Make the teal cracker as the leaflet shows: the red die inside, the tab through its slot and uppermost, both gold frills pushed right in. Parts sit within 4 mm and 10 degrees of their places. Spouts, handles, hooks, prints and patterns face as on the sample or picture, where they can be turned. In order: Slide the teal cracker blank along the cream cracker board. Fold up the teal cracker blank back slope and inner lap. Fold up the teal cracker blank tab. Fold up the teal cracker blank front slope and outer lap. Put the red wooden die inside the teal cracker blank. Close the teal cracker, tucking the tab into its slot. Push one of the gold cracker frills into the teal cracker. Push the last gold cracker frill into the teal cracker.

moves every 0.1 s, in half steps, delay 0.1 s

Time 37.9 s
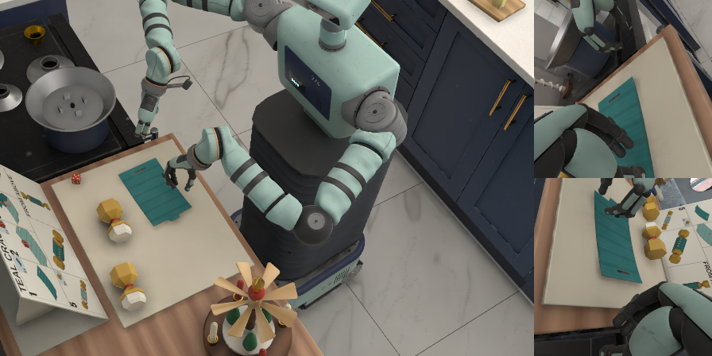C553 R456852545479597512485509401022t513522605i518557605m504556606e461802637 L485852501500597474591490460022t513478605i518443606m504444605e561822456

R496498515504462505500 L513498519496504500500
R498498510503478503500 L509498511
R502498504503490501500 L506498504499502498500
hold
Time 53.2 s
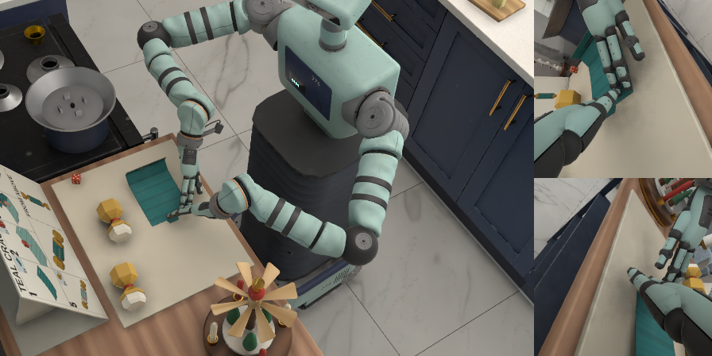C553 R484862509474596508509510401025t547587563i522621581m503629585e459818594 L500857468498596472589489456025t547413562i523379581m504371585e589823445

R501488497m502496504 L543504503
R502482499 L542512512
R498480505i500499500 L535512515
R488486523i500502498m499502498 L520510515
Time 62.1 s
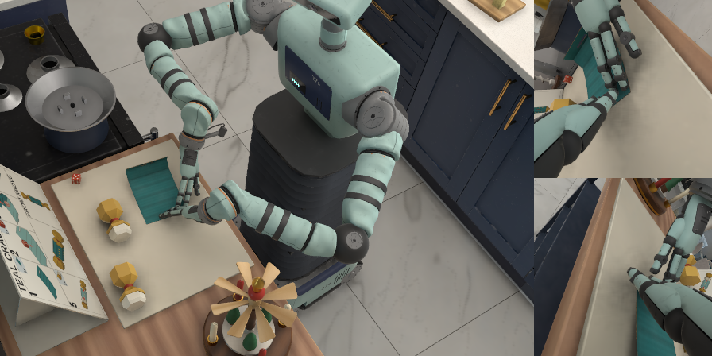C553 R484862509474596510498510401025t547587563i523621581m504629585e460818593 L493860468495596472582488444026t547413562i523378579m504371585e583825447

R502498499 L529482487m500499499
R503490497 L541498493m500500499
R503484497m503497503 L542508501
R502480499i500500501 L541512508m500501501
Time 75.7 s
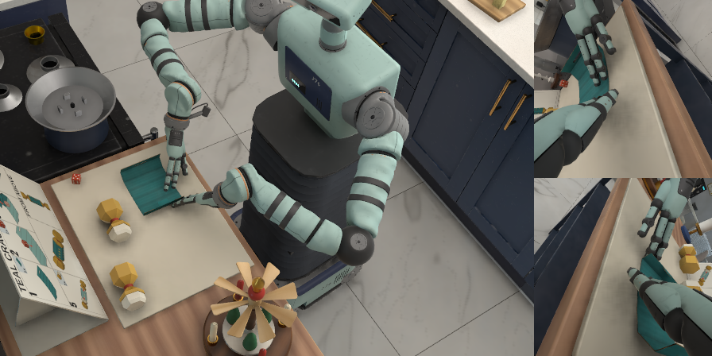C553 R474862524474596509505511401026t547587563i521622580m502631584e457816611 L500860479498596472587488453024t547413562i522380582m503371586e584825447

Ri502499500m502498502 L492474517
Ri502499501 L503492501
Ri502498502m502499500 L512512484
R502502504504500500500i501498502m502498502 L512524482
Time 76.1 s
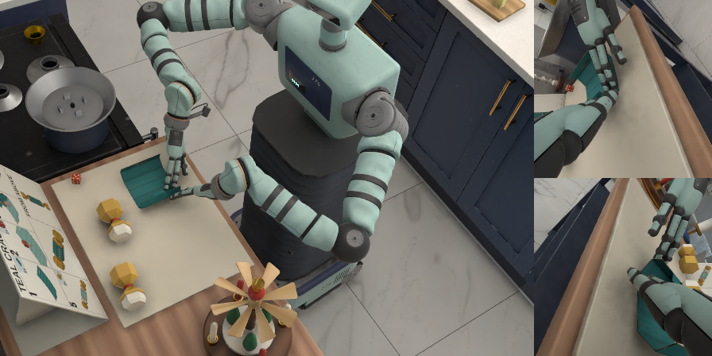C553 R474862524474596509505510401026t547587563i522622579m503630585e457816612 L500857480498596472587488453024t547413562i522380582m504371586e584824446

Ri501498502m502499500 L507526490
Rm502497502 L500514504
Rm502499500 L493500514
Rm503497501 L493490514
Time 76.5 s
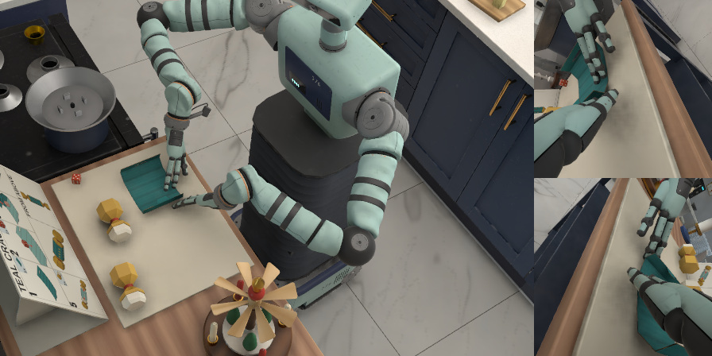C553 R474862524474596509505511401026t547587563i522621580m503630585e457816612 L500862479498596472587488453025t547413562i523379581m504371585e585827447

Rm503498500 L496482511
Ri502499502m503498500 L494476511
Rm502498500 L493476514
Ri501498503m502498502 L494482516
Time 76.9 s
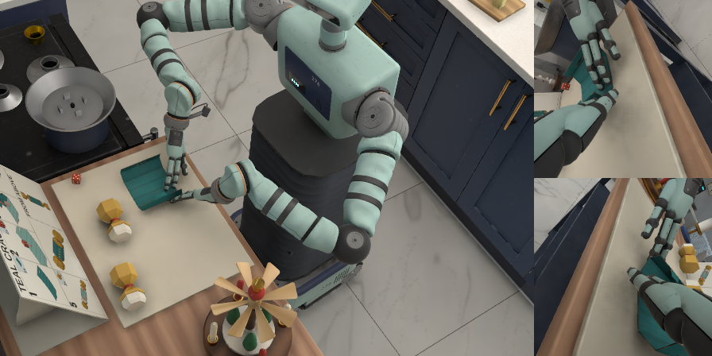C553 R474862524474596509505511401026t547587563i523622579m504630583e457816612 L499858481498596471587488453025t547413562i523380582m504371585e582824447

Ri501496504 L495488513
Ri501497504m501498503 L497492508i500499499
Ri501496504 L501496502
Ri501496505m500497503 L505500496e505510502
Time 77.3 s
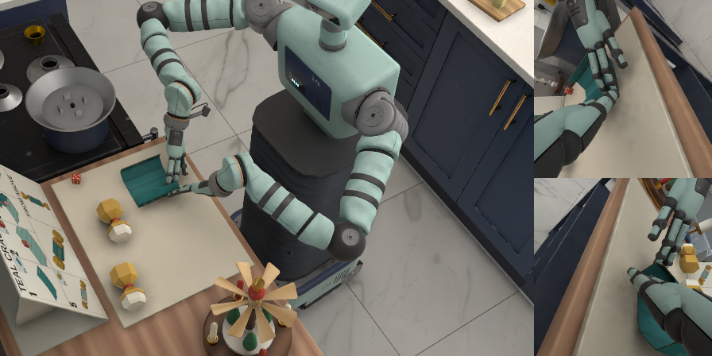C553 R474862524474596509505511401026t547587563i523622580m505630583e457816612 L497856483498596472587488453025t547413562i523380582m504371585e580824447

Ri501497503m500497504 L509504490
R501502502i501496505 L510508487
R501500502i501496504 L514510487
R502496499i501495505m500497504 L519502489
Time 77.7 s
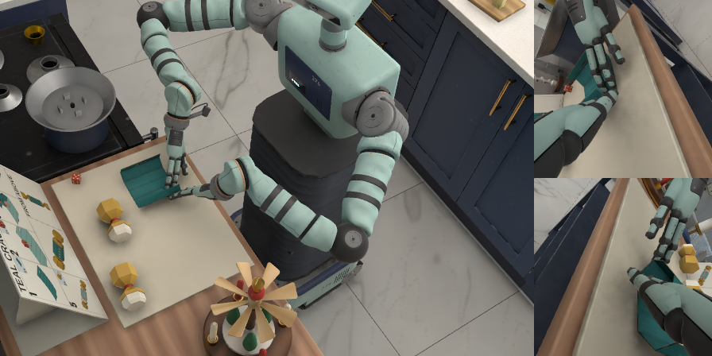C553 R474862524474596509505511401025t547587563i522621580m504629584e457816612 L499858481498596472587488453025t547413562i522379581m504371585e584825447

R501490497i502497503m500500501 L524494490
R501484497i501497503m500500501 L532490488
R501476502m500499502 L534486487
R503466507i499501499m499500501 L528488490
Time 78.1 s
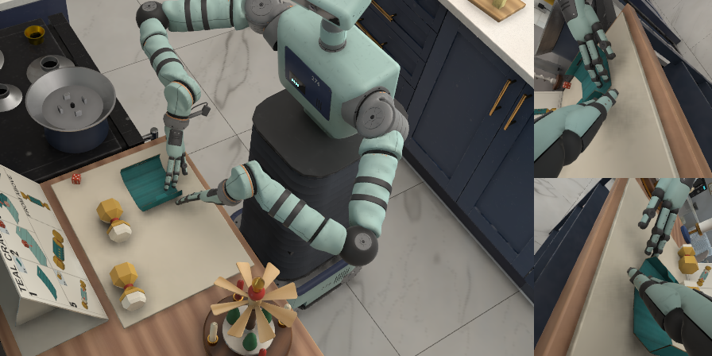C553 R474860523474596510505512401023t547587563i524618584m504628586e457813610 L505858478498596472587488453025t547413562i522379581m504371585e590823445

R501458513i499503497m499500500 L519492494
R500446520 L510494498
R501440522
R501448517m500501499
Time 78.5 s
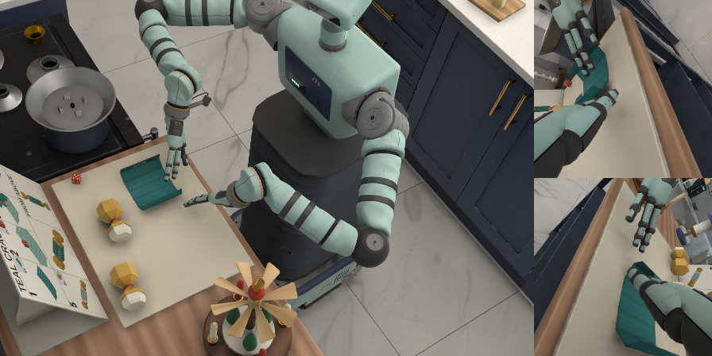C553 R474850526473596510505512401024t547587563i523620582m503628587e456806613 L508856476498596472587488453025t547413562i522379581m504371585e593822444

R501464513
R502482505e500498500
hold
R501498502
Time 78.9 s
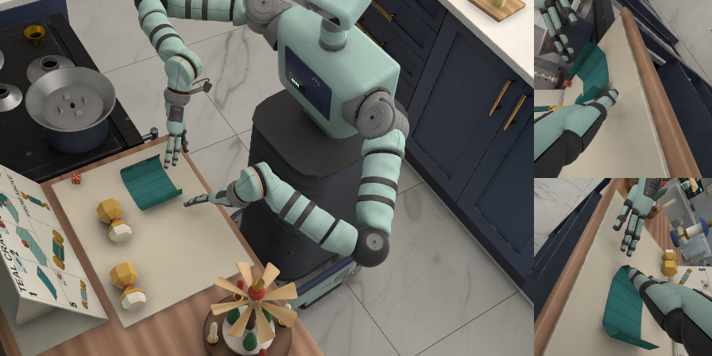C553 R474844528474596510505512401025t547587563i523620581m503629586e456803614 L508856476498596472587488453025t547413562i522379581m504371585e593823444

hold
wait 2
Rt503499500i500499501
Rt515485509i498493508m500495505
Rt518461524i497485514m500482513
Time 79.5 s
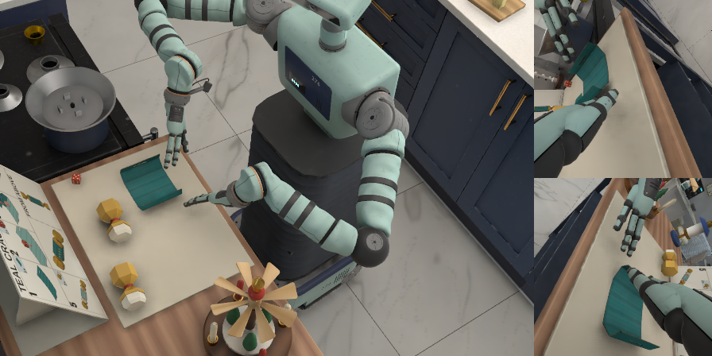C553 R474844528474596511505512401025t548587563i523620582m503629586e456803614 L508856476498596472587488453025t547413562i522379581m504371585e593822444

Rt501436537i496473520m500473515
Rt466422535i497478515m500472514
Rt452434520m500481507
Rt458459506i499491504m500486504
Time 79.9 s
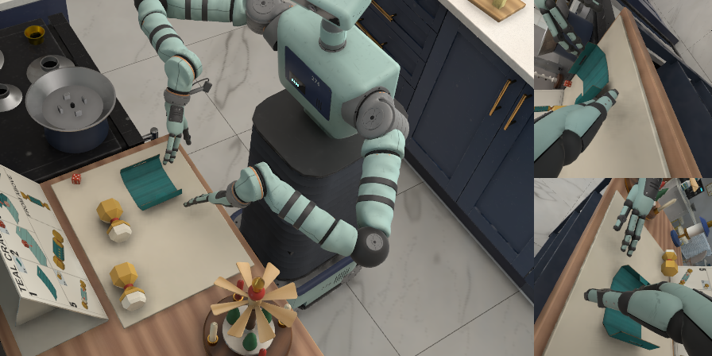C553 R474844528474596511505512401066t547520603i519596601m504601603e456803614 L508856476498596472587488453025t547413562i522379581m504371585e593822444

Rt480482499
Rt494491498m500495501
R497494499t496505500i500493502m500492501
R489490496t496512500i500489501m500488500
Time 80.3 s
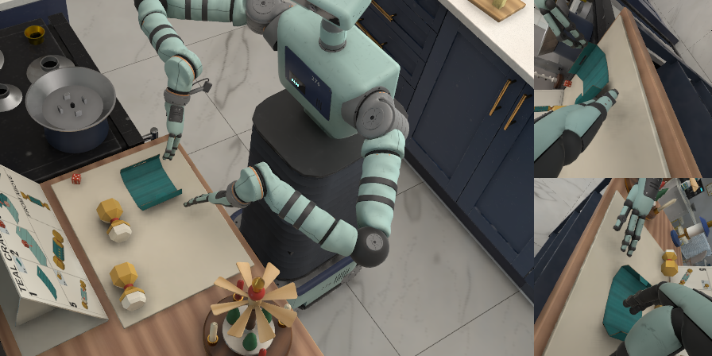C553 R474844528474596511505512401081t516491604i518589604m504590605e456803614 L508856476498596472587488453025t547413562i522379581m504371585e593822444

R474490490497512499500t497512501i500487501m500488500
R457492482497530497500t499509500i500489500m500489500
R444496477493548494500t500505499i500490500m500488500
R432498471492562492500t500502498i500496500m500495500
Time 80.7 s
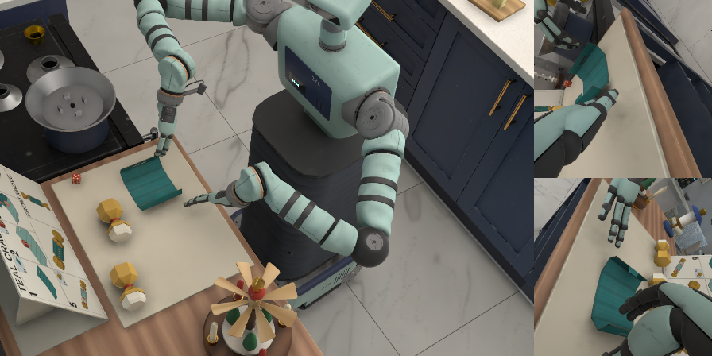C553 R466843525477597513489511401058t513505606i518575606m504576605e456802612 L508856476498596472587488453025t547413562i522379581m504371585e593822444

R427498469492570492500t500505499i500496500m500495500
R425496468490572493500t500503500i500497500m500497500
R425496470489572494500t499500500i500500499m500499500
R426496471488572497500t500504500i500497500m500497500
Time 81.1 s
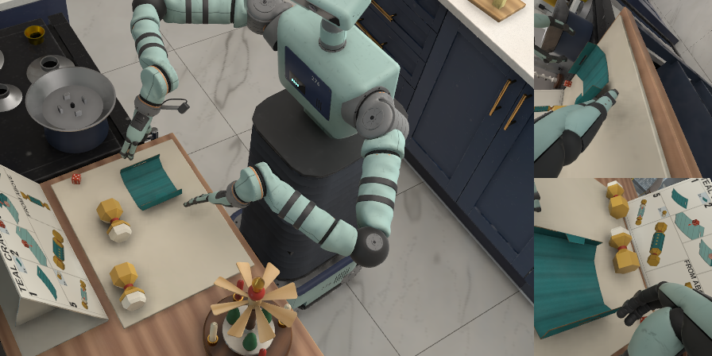C553 R450843518492599515441507419049t513508605i518569606m504570605e456801603 L508856476498596472587488453025t547413562i522379581m504371585e593822444

R425496470487572501500t500502500i500499500m500499500
R425496470488572503500t500504500i500497500m500498500
R428498471488570503500t500501500i500501500m499500500
R431498472486568504500i500501500
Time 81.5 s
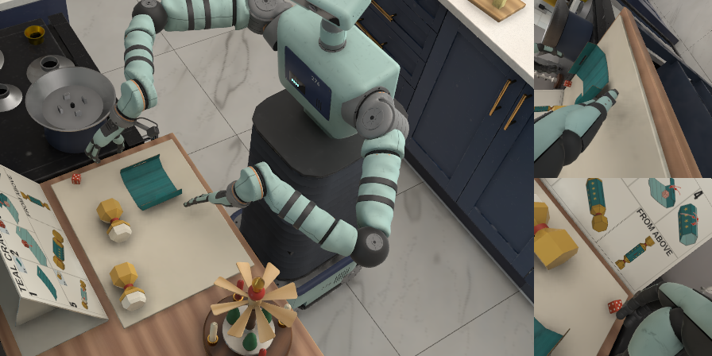C553 R433843510500600508408503462045t513511605i518568605m504568605e458800589 L508856476498596472587488453025t547413562i522379581m504371585e593822444

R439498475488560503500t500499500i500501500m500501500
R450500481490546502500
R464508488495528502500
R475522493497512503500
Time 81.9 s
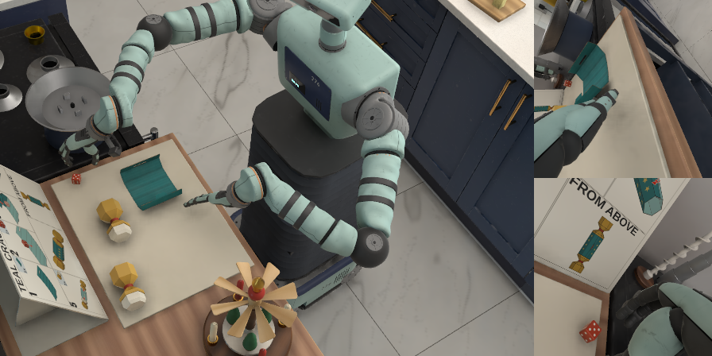C553 R420843505501600501400501501046t513510605i518569605m503569605e463800577 L508856476498596472587488453025t547413562i522379581m504371585e593822444

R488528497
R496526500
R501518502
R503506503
